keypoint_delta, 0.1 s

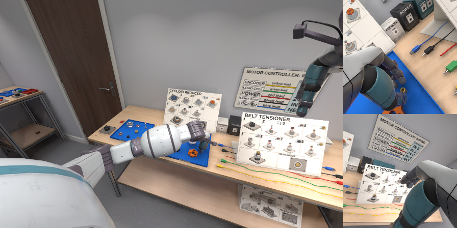R 402 183 367, 0 100 0, 66 0 75, 119, tips 21 -13 152, 30 130 154, 6 130 155. L 193 627 600, 1 100 3, -50 3 -87, 19, tips 21 -38 153, 34 -77 154, 9 -78 154. Camera 666, 0 53 85, 100 0 0

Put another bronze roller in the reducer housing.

R500500500 L500505500498500496502500504t500501499i501500500m500500500
